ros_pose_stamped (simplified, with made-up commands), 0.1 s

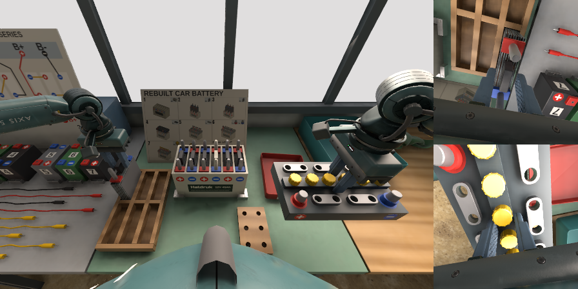R 335 -270 237, 1 0 -100, 100 0 1, 26. L 459 305 153, 0 0 -100, 0 100 0, 31. Base. Head 0 43. Camera 112 -1 563, 73 0 -69, 0 -100 0
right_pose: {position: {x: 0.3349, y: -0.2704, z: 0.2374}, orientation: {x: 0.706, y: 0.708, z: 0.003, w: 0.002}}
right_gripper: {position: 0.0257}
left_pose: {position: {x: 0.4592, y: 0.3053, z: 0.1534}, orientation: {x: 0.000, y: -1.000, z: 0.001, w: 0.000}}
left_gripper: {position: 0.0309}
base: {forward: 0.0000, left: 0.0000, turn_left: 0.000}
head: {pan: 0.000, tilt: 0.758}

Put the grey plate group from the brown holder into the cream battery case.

right_pose: {position: {x: 0.3211, y: -0.2943, z: 0.2084}, orientation: {x: 0.706, y: 0.708, z: -0.001, w: -0.001}}
right_gripper: {position: 0.0000}
left_pose: {position: {x: 0.4591, y: 0.3057, z: 0.1533}, orientation: {x: 0.000, y: -1.000, z: 0.001, w: 0.000}}
base: {forward: -0.0001, left: 0.0001, turn_left: 0.000}
head: {pan: -0.002, tilt: 0.758}
